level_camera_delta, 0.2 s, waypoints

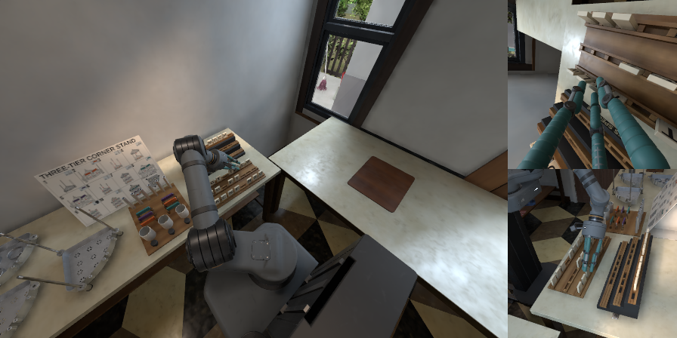R -106 764 679, 52 74 42, 26 33 -91, 27. Base. Camera 824, 0 76 65, 100 0 0

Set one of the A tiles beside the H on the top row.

R500500501500500500482 B500500500
